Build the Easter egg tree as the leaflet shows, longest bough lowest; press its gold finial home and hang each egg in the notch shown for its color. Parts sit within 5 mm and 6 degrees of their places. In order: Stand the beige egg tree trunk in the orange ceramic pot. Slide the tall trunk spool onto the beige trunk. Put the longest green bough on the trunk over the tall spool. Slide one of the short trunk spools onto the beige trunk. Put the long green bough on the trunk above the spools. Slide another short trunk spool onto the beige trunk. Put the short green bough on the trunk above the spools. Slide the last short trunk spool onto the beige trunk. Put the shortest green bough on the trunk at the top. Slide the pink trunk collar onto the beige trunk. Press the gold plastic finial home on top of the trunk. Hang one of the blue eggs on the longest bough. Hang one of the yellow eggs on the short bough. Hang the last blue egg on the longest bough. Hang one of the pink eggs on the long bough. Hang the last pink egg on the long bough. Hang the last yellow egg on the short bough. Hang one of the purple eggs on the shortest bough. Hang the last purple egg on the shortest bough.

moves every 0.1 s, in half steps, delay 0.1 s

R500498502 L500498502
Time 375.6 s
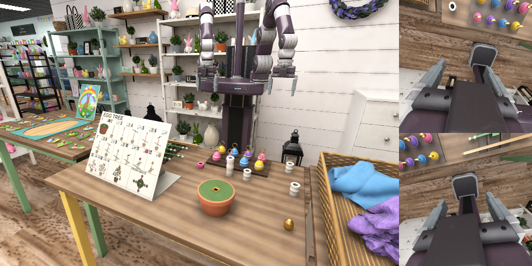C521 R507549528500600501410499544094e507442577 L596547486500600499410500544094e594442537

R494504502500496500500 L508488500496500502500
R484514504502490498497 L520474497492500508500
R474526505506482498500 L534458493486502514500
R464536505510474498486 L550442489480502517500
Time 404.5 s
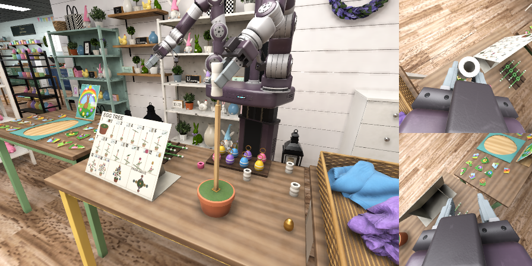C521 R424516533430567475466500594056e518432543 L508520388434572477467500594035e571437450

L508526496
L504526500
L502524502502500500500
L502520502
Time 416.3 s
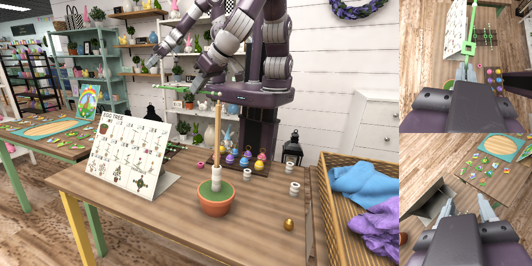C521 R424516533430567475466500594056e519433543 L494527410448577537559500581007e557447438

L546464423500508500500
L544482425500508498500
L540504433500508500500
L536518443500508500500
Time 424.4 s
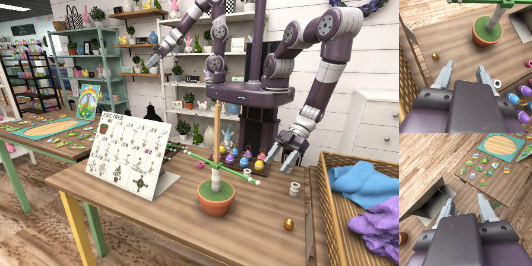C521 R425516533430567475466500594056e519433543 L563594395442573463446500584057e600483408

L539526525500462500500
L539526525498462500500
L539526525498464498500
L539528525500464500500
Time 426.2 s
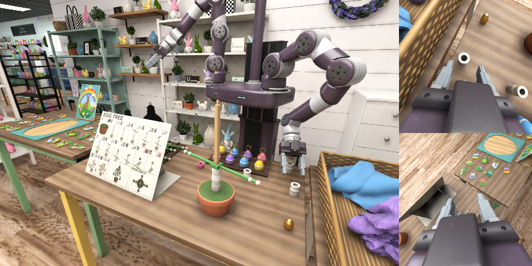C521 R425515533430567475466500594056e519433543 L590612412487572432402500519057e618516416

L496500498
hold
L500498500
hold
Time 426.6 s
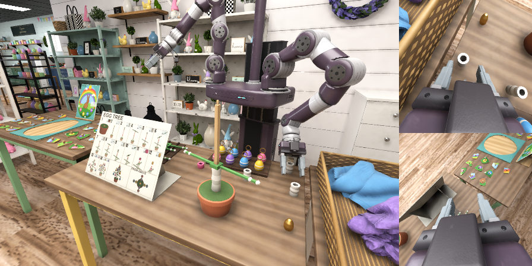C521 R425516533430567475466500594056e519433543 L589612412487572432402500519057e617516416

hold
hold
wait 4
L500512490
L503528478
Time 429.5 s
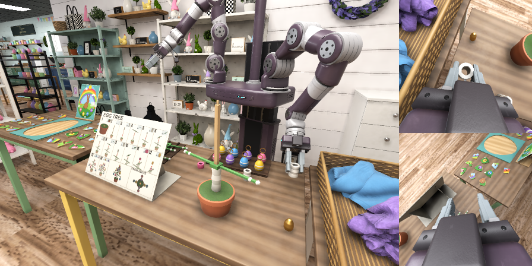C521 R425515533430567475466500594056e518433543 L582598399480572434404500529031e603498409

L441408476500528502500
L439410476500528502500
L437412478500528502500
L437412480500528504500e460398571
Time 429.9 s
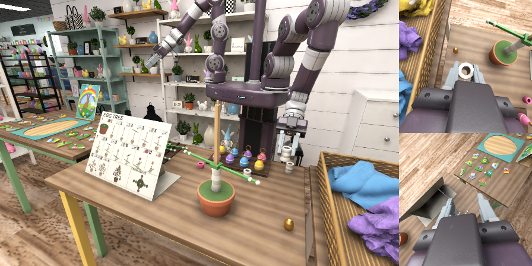C521 R425516533430567475466500594056e518433543 L569579394466572439412499548031e591473414

L437410480500528504500e466406587
L438408482498528502500e472418585
L440408484498526502500e478430583
L440408486498526502500
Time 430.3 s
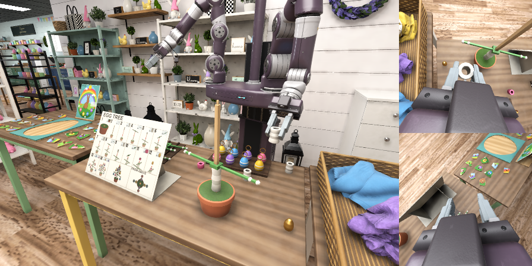C521 R425516533430567475466500594056e519433543 L555559390453571447424499565031e583452431

L440408488498524502500
L440408490498524502500
L436412492498524502500
L430414494498524502500
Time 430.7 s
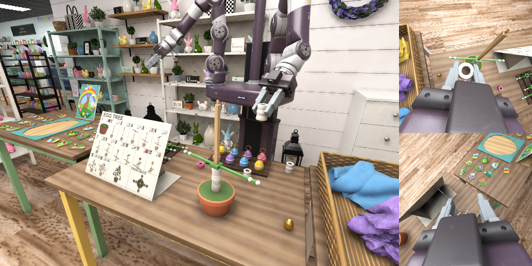C521 R425516533430567475466500594056e519433543 L541539388444570455437499577031e580440447

L420422496500526502500
L412436496500528500500
L412452496500528498500
L416470496500526496500
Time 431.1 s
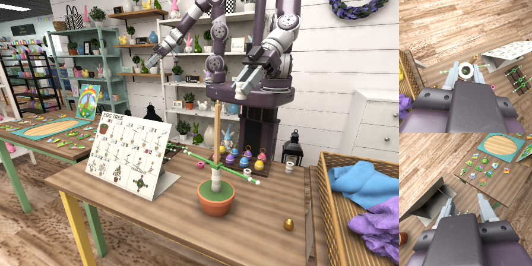C521 R425516533430567475466500594056e519433543 L523524387437570466453500588031e577436454

L432484496500522496500
L452490499502516498500
L474494501
L492496500500502502500
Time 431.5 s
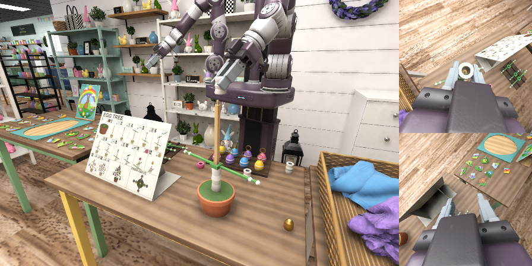C521 R424516533430567475466500594056e519433543 L510521387435573477466500594031e572437450

hold
hold
hold
hold
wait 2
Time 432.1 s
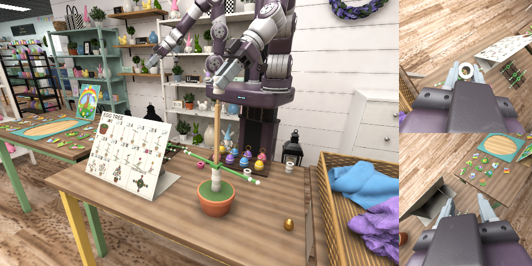C521 R425516533430567475466500594056e519433543 L509521386435572477466500594031e572438449

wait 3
L500514504500500498500
L498530506
L498534504
L500530502
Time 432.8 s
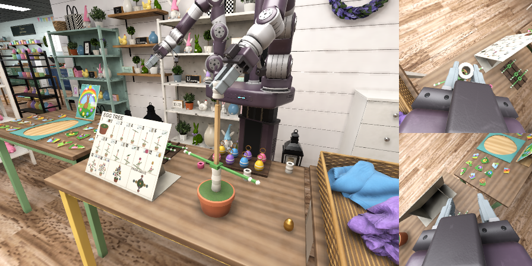C521 R425516533430567475466500594056e519433543 L509525387435573477466500594031e570438448

L502526502
L504522502
L504512502
hold
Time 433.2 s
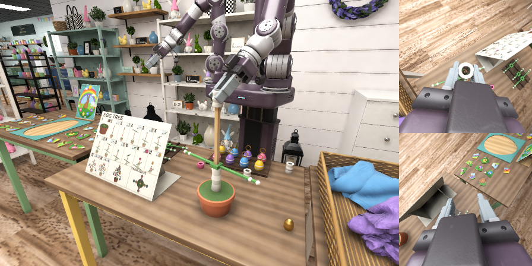C521 R424516533430567475466500594056e519433543 L509531387435573477466500594031e569440445

hold
hold
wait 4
L502518502
L502542502
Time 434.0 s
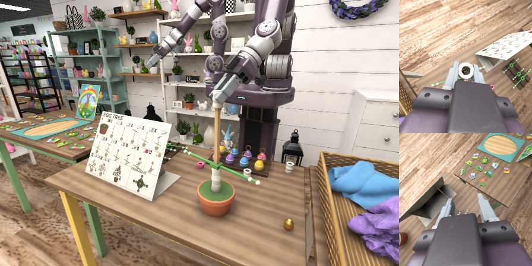C521 R425516533430567475466500594056e519433543 L509531387435573477466500594031e569440444

L502566500
L502586500
L502598500
L502598502
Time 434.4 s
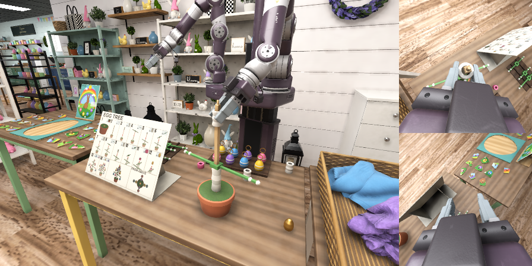C521 R425516533430567475466500594056e519433543 L509548387435573477467500594031e564447436

L502596502
L504590502
L504574502
L502556502
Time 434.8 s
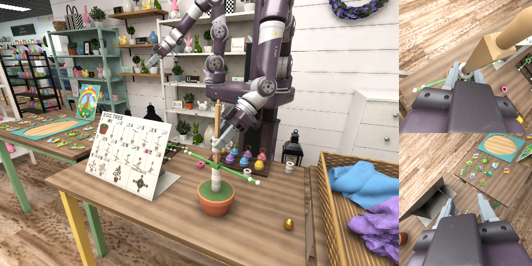C521 R424516533430567475466500594056e519433543 L509569387435573477466500594031e558461423

L502540502
L502526502500500498500
L502514502
L502508502500500500525
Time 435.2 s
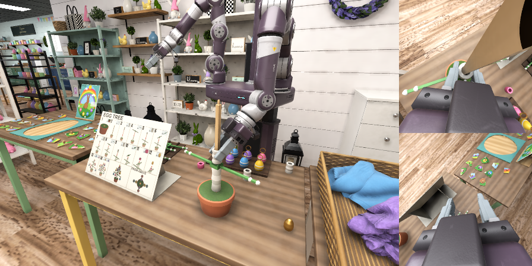C521 R424516533430567475466500594056e519433543 L509578387436573477466500594031e556469419

hold
hold
hold
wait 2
L518488506
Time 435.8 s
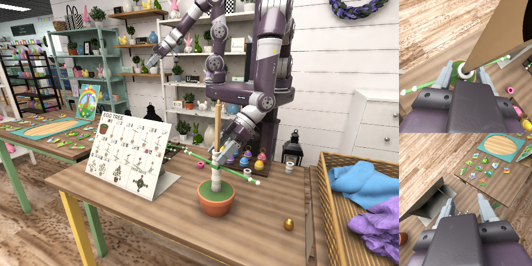C521 R424516533430567475466500594056e519433543 L509579387436573477466500594056e556470418

L536476515
L549468521500502500500
L555466527
L543476535500504500500
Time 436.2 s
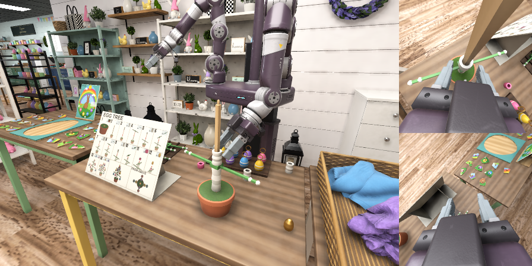C521 R424516533430567475466500594056e519433543 L516574390436573477467500594056e561465420

L523488543500506498497
L502500558502510496500
L486510574504514494495
L474518587504518494500
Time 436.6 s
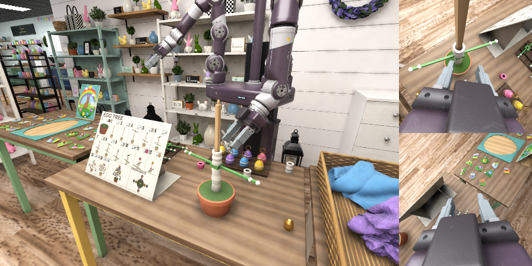C521 R425516533430567475466500594056e519433543 L522571399436574480471500596053e564461424

L467524595502520492493
L463526597502520492500
L459528595502520492493
L456532591502520492500
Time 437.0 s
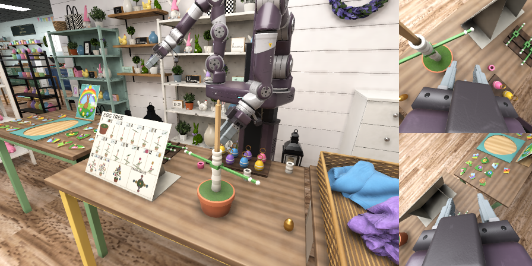C521 R425516533430567475466500594056e519433543 L515577419438578490484500599041e554463430

L452534589502520492496
L450534587502518494500
L450534585502518494500
L450534587500520492500
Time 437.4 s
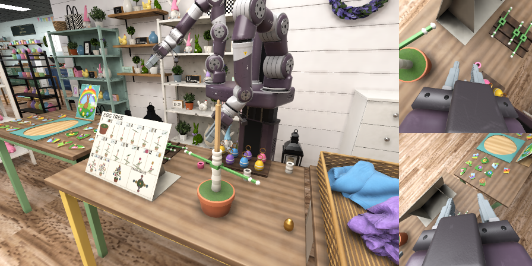C521 R424516533430567475466500594056e519433543 L504584439442582500498499600030e538468440

L450534587500520492500
L450534585502518492500
L452534585500518492500
L452532587500520494500
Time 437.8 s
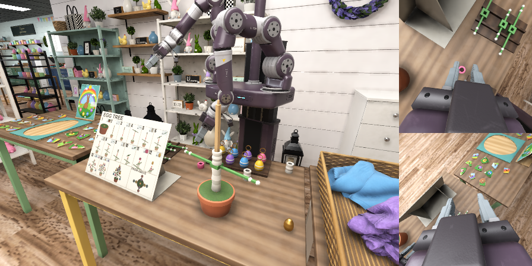C521 R424516533430567475466500594056e519433543 L492592458449585508513499599030e525474455

L454532587500518494500
L454534587498518492500
L454532587498518492500
L454532587498516494500
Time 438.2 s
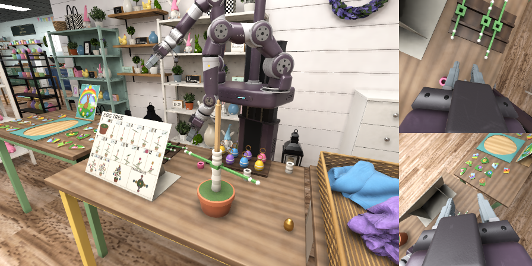C521 R424516533430567475466500594056e519433543 L481600478456589513526499596030e517481471

L454532585496514494500
L458528575496512494500
L464522561498512496500
L475516543500508498500
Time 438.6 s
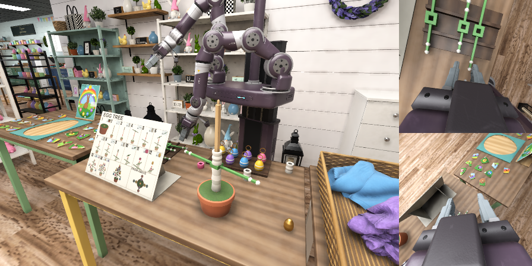C521 R424516534430567475466500594056e519433543 L471608496462592515537500593030e513489485

L483510528500504500500
L492504514
L498500504500502500500
hold
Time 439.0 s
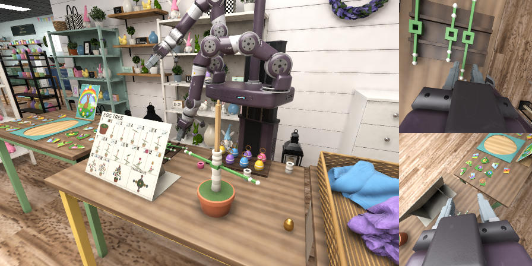C521 R424516533430567475466500594056e519433543 L467611503464592516540500591030e512492490

L502498498
hold
hold
L502498498
L504498498
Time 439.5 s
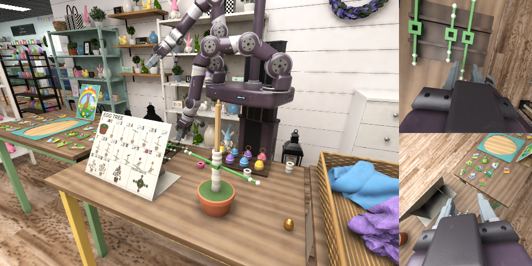C521 R424516533430567475466500594056e519433543 L467611503465592516541500591030e511492489

hold
hold
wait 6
L492514502500498500500
L482532506
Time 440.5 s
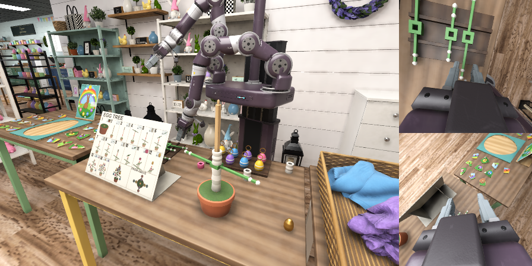C521 R424516533430567475466500594056e519433543 L467611503465592516541500591030e511492489

L478544507500498502500
L476548507
L482540506
L490526504
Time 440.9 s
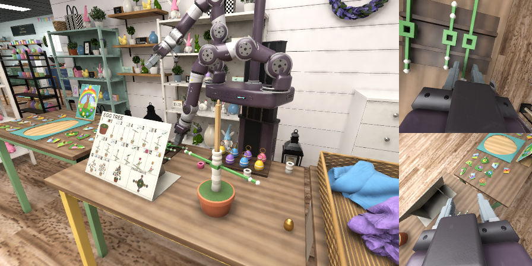C521 R424516533430567475466500594056e519433543 L462620505464592515540500592030e509502491

L494516504
L498508502
L498502500
hold
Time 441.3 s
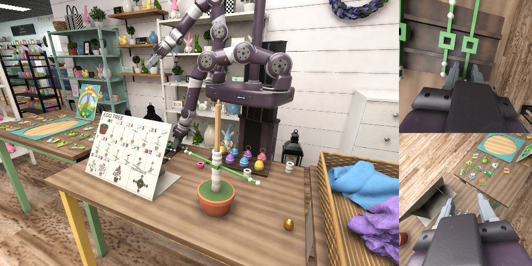C521 R424516533430567475466500594056e519433543 L460624505464592515540500592030e508507491

L502498500
L502498500500500500470
hold
hold
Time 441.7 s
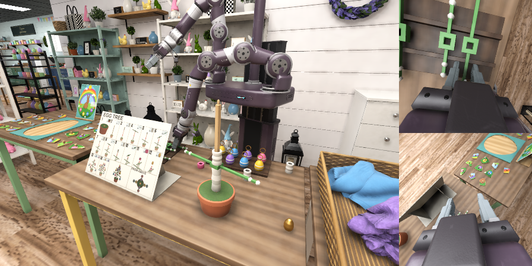C521 R424516533430567475466500594056e519433543 L460625505464592515540500592028e508508491

hold
L504494500
L504478500
L502458498
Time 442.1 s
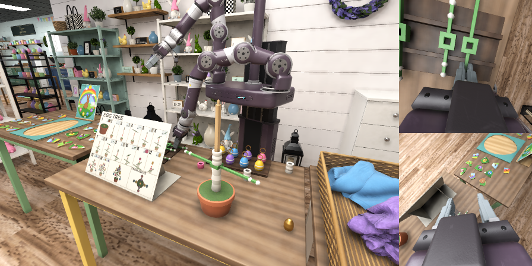C521 R424516533430567475466500594056e519433543 L460624505464592515540500592007e508507491

L504432490500498500500
L513414480500496498500
L521412467500494496500
L529418451498492494500
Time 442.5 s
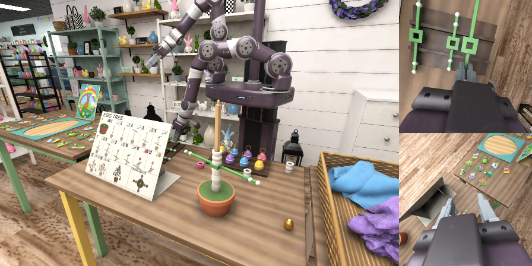C521 R424516533430567475466500594056e519433543 L461611503464592515538500592007e510494489

L534420443498488492500
L536422439498484492500
L538422437496482494500
L542424437494480496500
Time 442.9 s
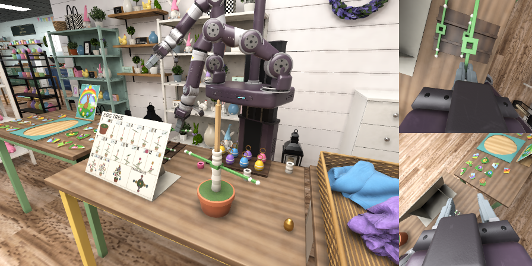C521 R424516533430567475466500594056e519433543 L467592491467594511530499595007e514475482

L544424437492476496500
L544426437490472496500
L544426437490470498500
L544426435490470498500
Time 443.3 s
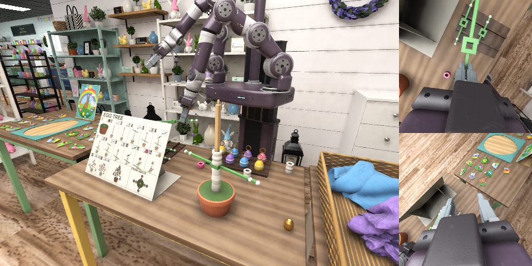C521 R424516533430567475466500594056e519433543 L476575478468595501513504599007e525459476

L544426433492470498500
L542428433494470500500
L540428431494472500500
L540428429494474500500
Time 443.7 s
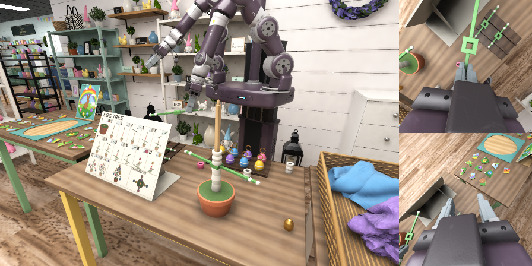C521 R424516533430567475466500594056e518433543 L485559463469594489490509599007e540446472

L538430425496474500500
L536432425498476500500
L534434423498478502500
L532434421500480502500
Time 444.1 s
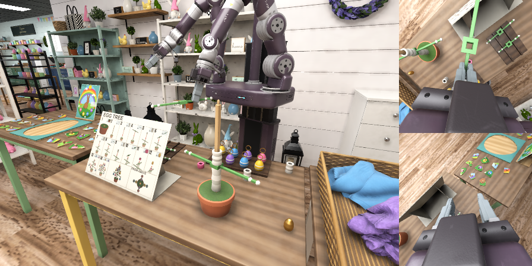C521 R424516533430567475466500594056e518433543 L493544447471594481472511595007e554438468

L532438417500480502500
L530440415500480504500
L532446413502480504500
L532452409504480504500
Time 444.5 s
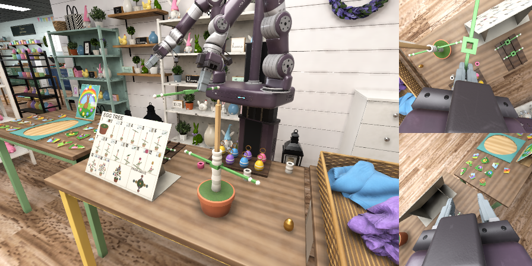C521 R424516533430567475466500594056e519433543 L499531430471593478458509591007e565435466

L531462405502478506500
L531470403502476506500
L533484401502474504500
L535500401502472504500
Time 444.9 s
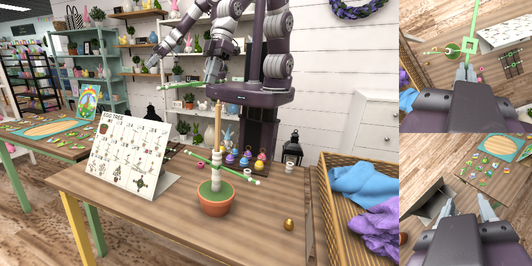C521 R424516533430567475466500594056e519433543 L506522409471593477444503583007e569435462

L530512413500474504500
L526518429498476504500
L519514448498482502500
L515510468498488502500
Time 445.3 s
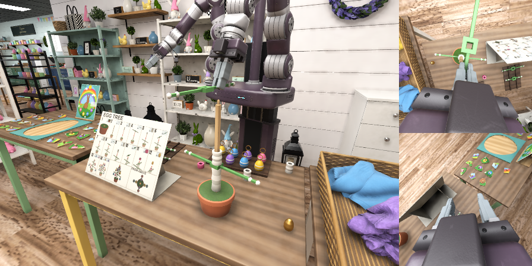C521 R424516533430567475466500594056e519433543 L512524390473592473430500571007e566437453

L508504484
L504500496500498500500
hold
hold
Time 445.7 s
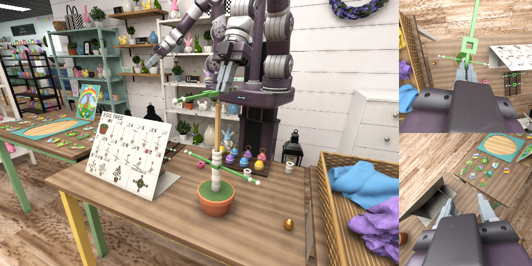C521 R424516533430567475466500594056e519433543 L514526386474592471426500567007e565438451

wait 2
L500500504
hold
L502498502
hold
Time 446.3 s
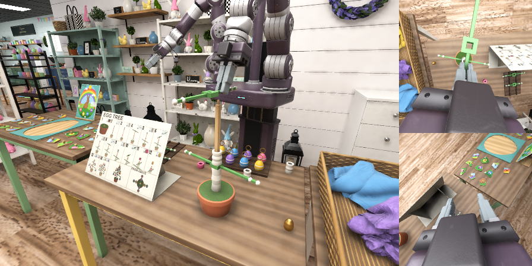C521 R424516533430567475466500594056e519433543 L513526386474592471426500567007e565438451

hold
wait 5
L510502516
L519506533
L527508543
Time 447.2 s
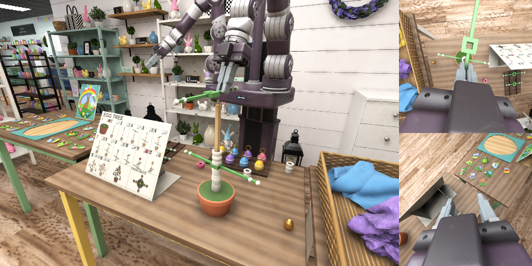C521 R424516533430567475466500594056e519433543 L515526388474592471426500567007e566438452

L529508547
L521512537
L513518522
L508522510
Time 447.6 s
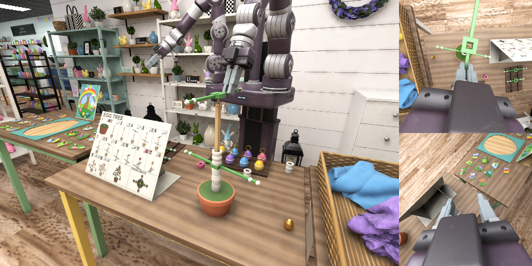C521 R425516533430567475466500594056e519433543 L520529397474592471426500567007e570435457

L502524502
L500524500
L502520502
L502510502
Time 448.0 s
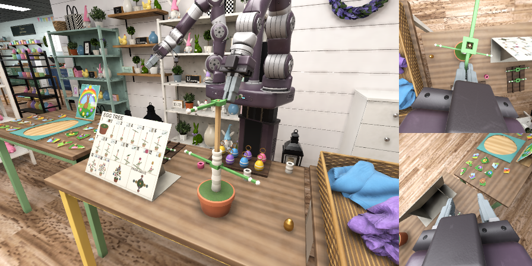C521 R424516533430567475466500594056e519433543 L520535397474592471426500567007e568436455

hold
hold
L502518500
L502542500
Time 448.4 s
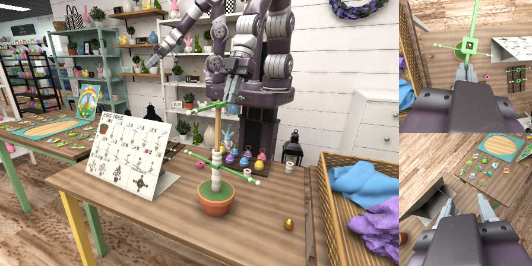C521 R425516533430567475466500594056e519433543 L520536398474592471426500567007e568437455

L502568500
L500582500
L500578500
L500566500
